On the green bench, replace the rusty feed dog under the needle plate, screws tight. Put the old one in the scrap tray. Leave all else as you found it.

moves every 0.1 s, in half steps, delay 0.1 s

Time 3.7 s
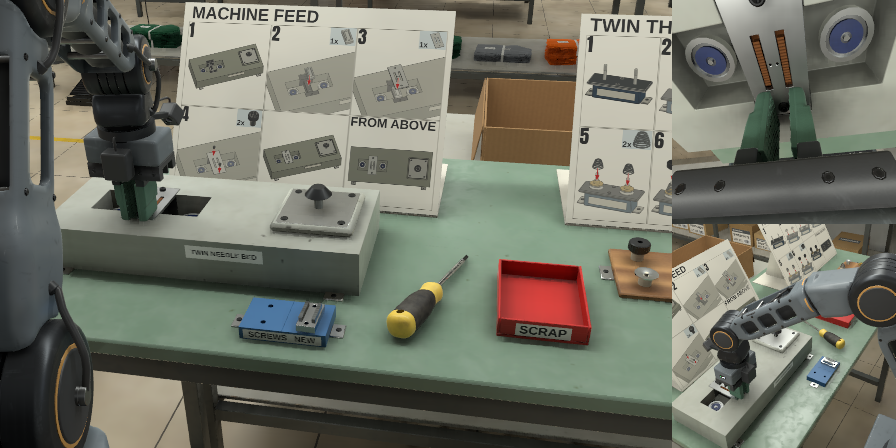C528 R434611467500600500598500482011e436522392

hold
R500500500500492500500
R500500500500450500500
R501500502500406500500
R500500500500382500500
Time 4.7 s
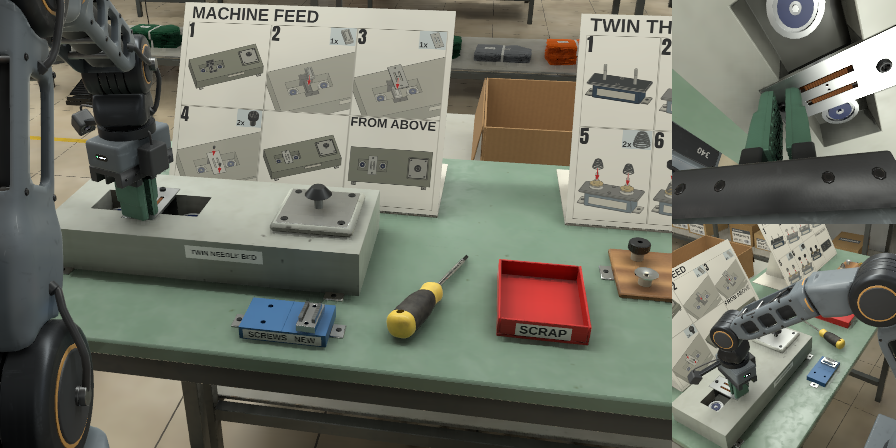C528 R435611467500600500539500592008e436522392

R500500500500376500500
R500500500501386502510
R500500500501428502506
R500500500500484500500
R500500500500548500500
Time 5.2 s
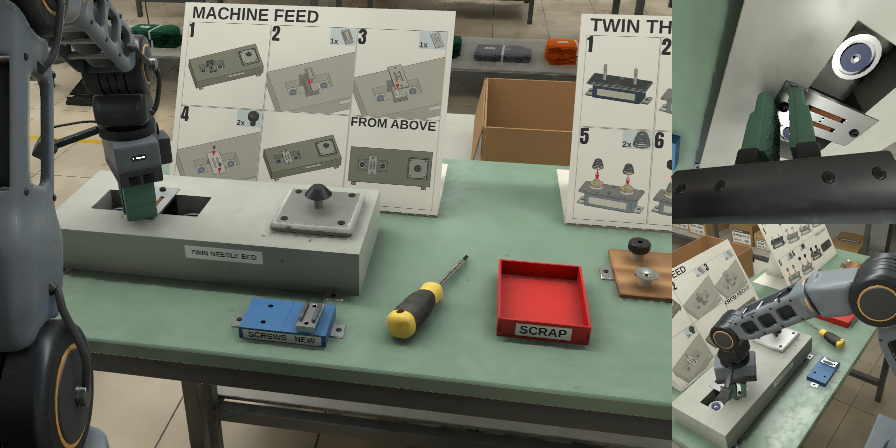C528 R434611467500600500455500589017e436522392

R500500500500596500500
R500500500500618500500
R500500500499622498500
R500500500499624498500
R500500500500624500500
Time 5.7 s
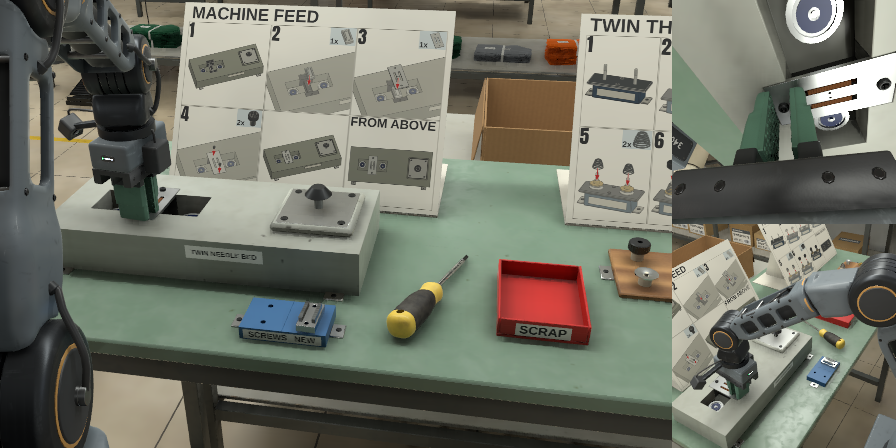C528 R434611467500600500541500591014e436522392

R500500500500624500500
R500500500500624500500
R500500500500622500500
R500500500500624500500
R500498500499622498500
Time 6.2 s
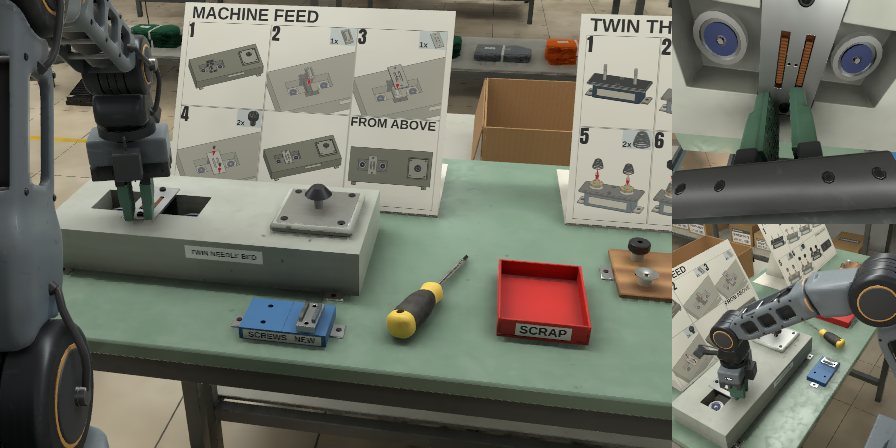C528 R434611467500600500600500503014e436522392

R500500500499624498500
R500500500500622500500
R500500500502622499500
R500500500502624499500
R500500500500622500500
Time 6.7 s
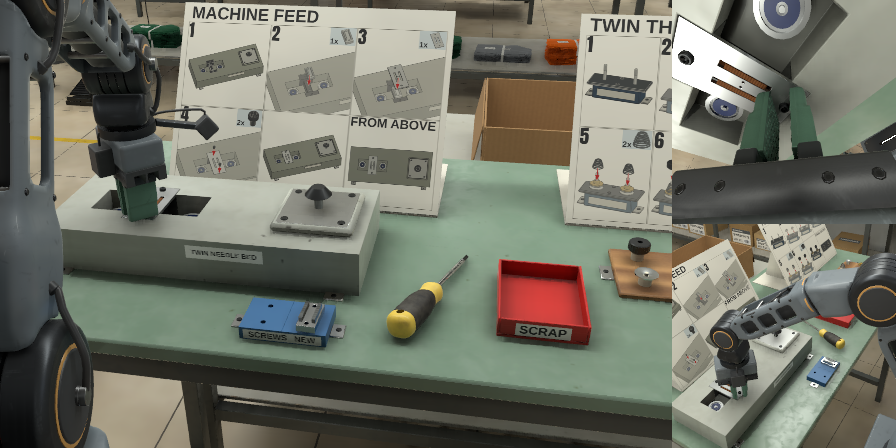C528 R434611467500600500547500412014e436522392

R500500500500624500500
R500500500500624500500
R500500500500624500500
R500500500500614500486
R500500500500572500500
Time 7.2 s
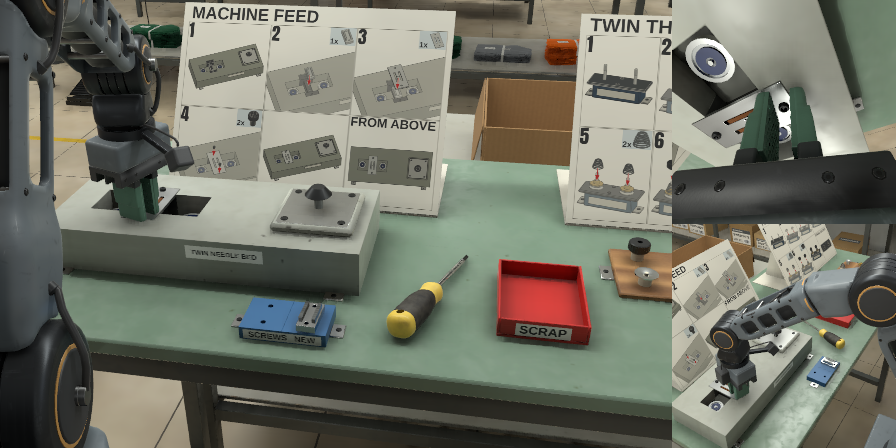C528 R434611467500600500442500419014e436522392

R500500500500516500500
R500500500500452500500
R500500500500404500500
R500500500500380500500
R500500500500376500500
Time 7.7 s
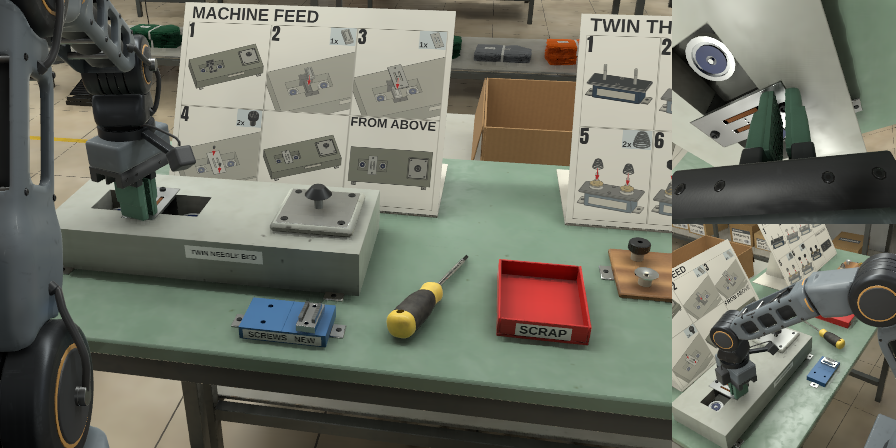C528 R434611467500600500464500407007e436522392

R500500500500378500500
R500500500500376500500
R500498500500378500500
R500498500498376501500
R500498500498376501500
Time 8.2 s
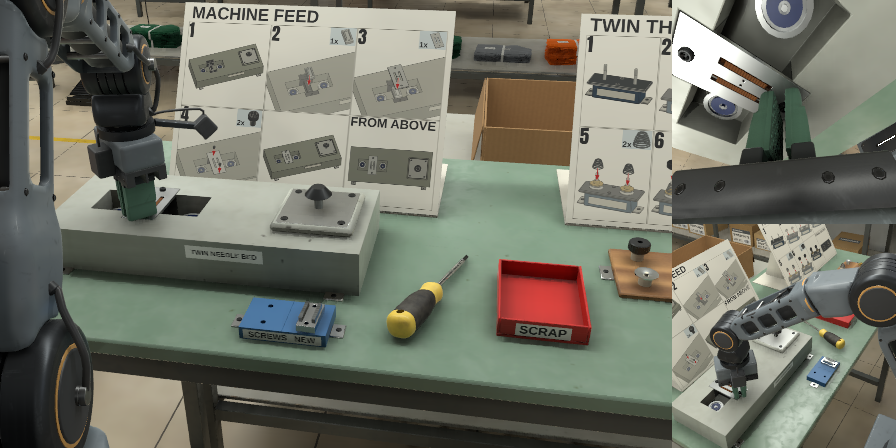C528 R434611467500600500567500426007e436522392

R501500502500376500500
R501498502501378502500
R500498500501378502500
R500498500500378500500
R500498500500376500500
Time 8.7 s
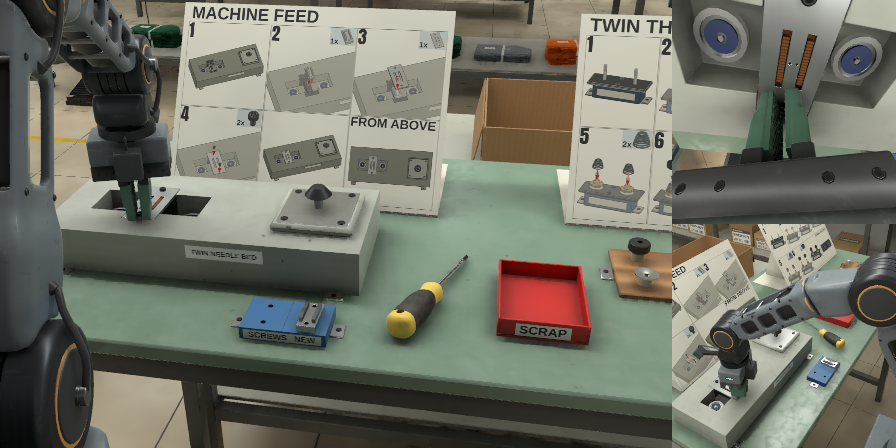C528 R434611467500600500596500527007e436522392

R500498500500376500500
R498498501500376500500
R498498501500378500500
R498498501501378502500
R500498500500376503500
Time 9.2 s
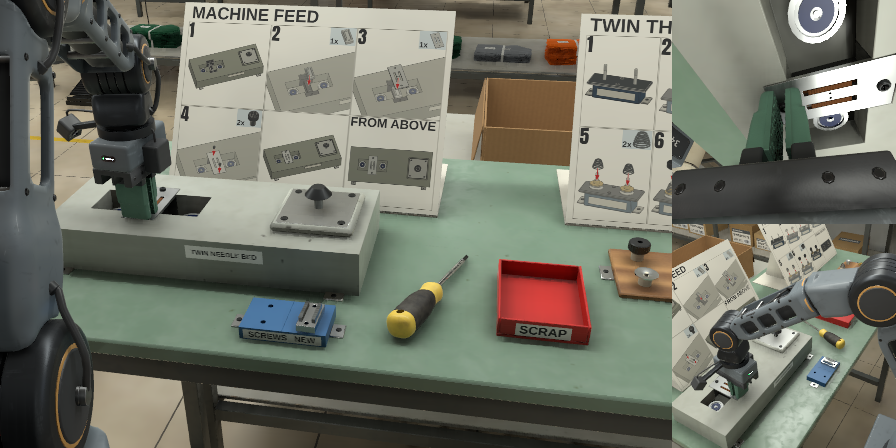C528 R435611467501600500518500598007e436522392

R500498500500386500510
R500498500500430500506
hold
R500500500
hold
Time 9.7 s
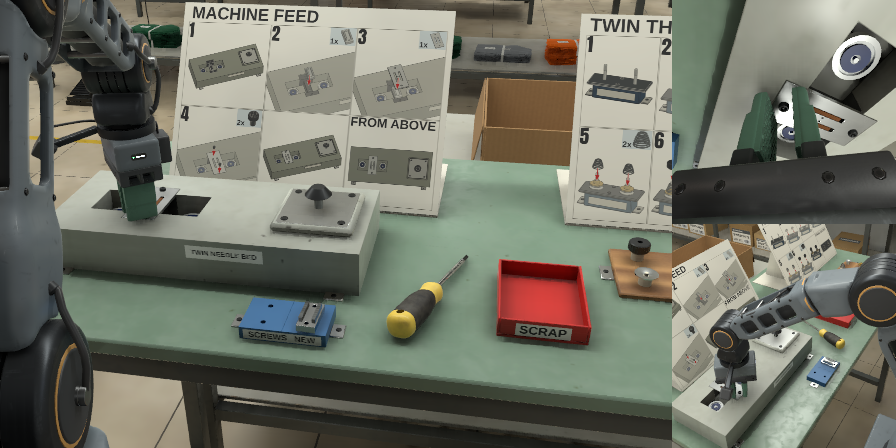C528 R434611467500600500454500589017e436522392

hold
hold
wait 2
R500500500500550500500
R500500500500598500500
R500500500500622500500
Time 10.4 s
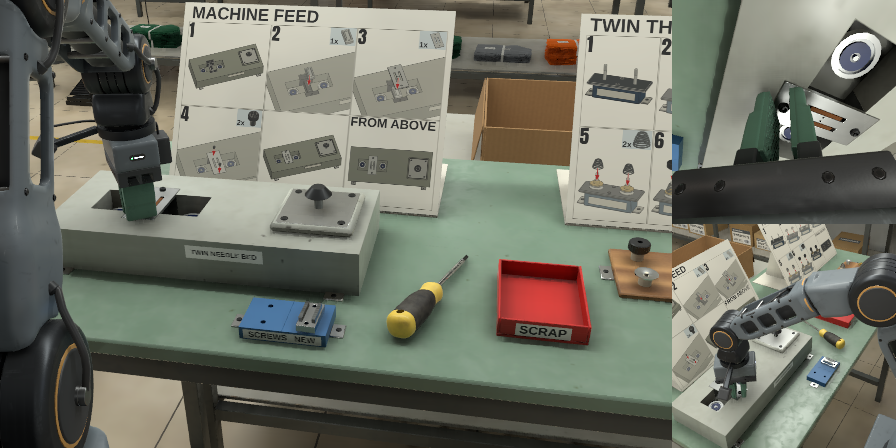C528 R434611467500600500466500594013e436522392

R500500500500622500500
R500500500499624498500
R500500500499624498500
R500500500500624500500
R500500500500624500500
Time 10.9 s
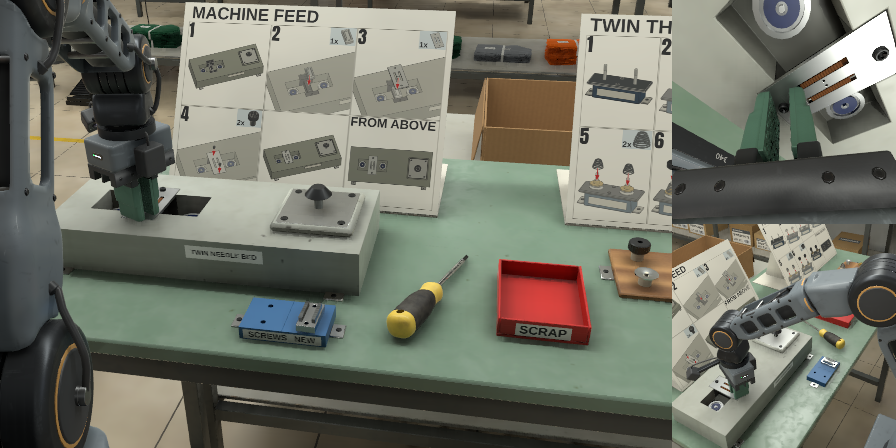C528 R434611467500600500569500573013e436523392

R500498500500622500500
R500500500499622498500
R500500500499624498500
R500500500500624500500
R500500500502624499500
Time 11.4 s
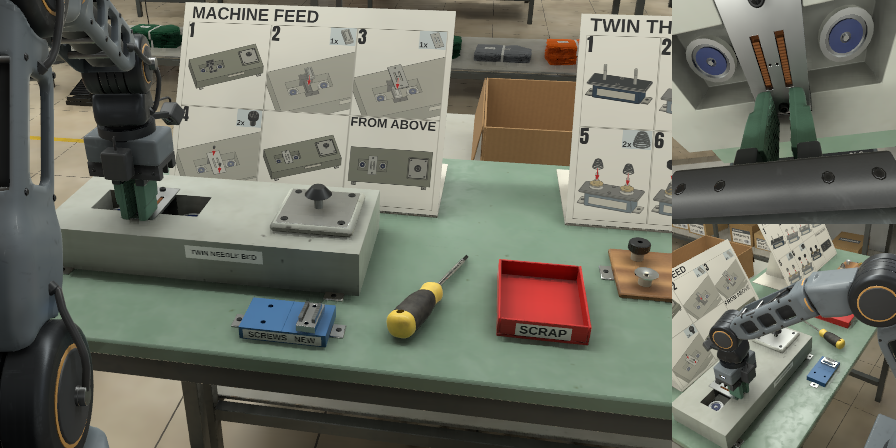C528 R434611467500600499596500471013e436523392

R500500500502624499500
R500500500500624500500
R500500500500624500500
R500500500500622500500
R500500500500624500500
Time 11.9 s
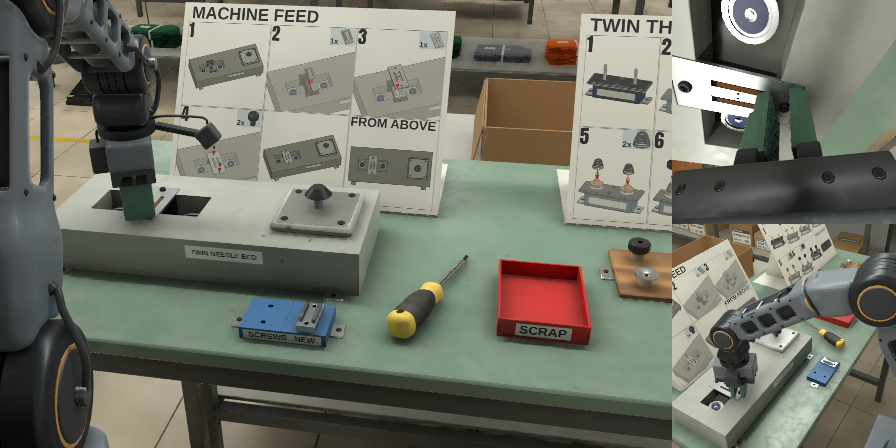C528 R434611467500600500516500401013e436522392

R500500500500624500500
R502500499500614500487
R500500500500572500500
R500500500500518500500
R500500500500452500500
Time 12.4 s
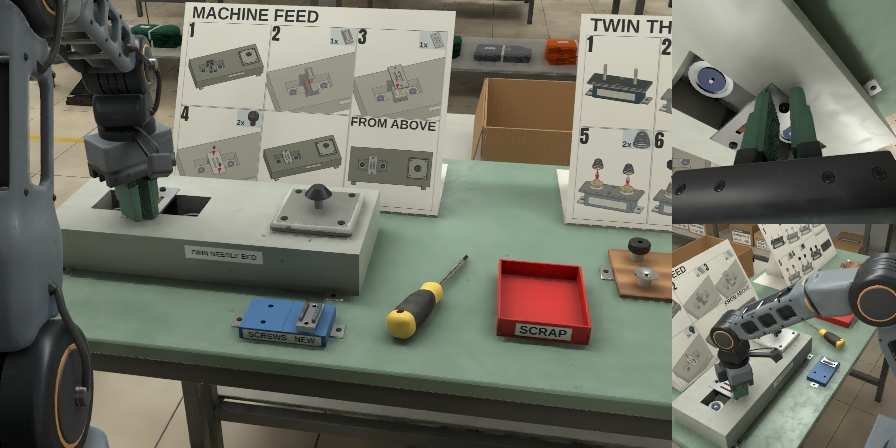C528 R434611467500600500427500431013e436522392

R500500500500404500500
R500500500500382500500
R500500500500376500500
R500500500500376500500
R500500500500376500500
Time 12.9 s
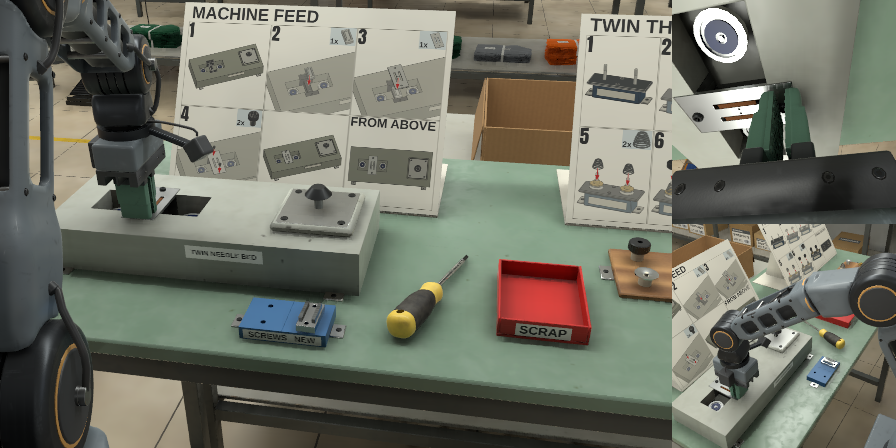C528 R434611467500600500496500400007e436522392

R500500500498376501500
R500500500498378501500
R500500500500378500500
R500500500500376500500
R500500500500376500500
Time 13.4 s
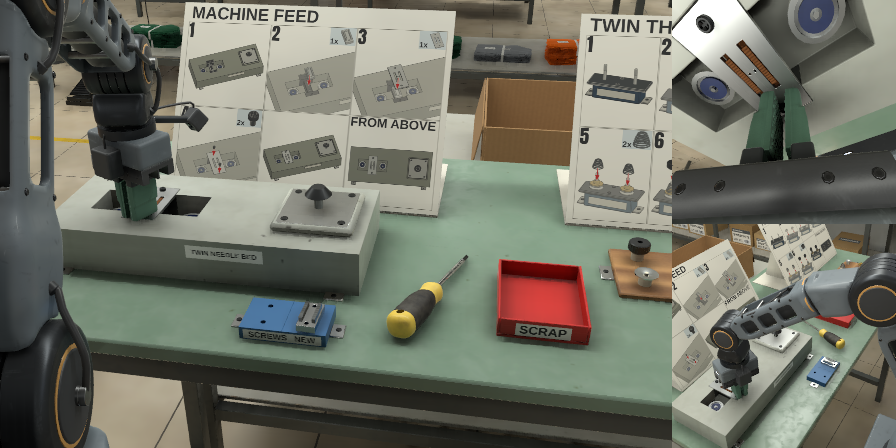C528 R434611467500600500588500452007e436522392

R500500500500378500500
R500500500500376500500
R500500500500376500500
R500500500500376500500
R500500500498376501500
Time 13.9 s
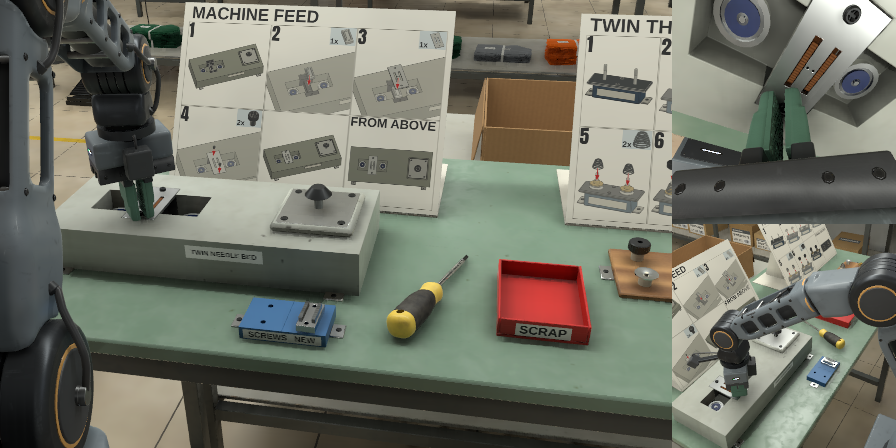C528 R434611467500600500582500557007e436522392

R500500500498378501500
R500500500500376500500
R500500500501376502500
R500500500500384500510
R500500500500428500507
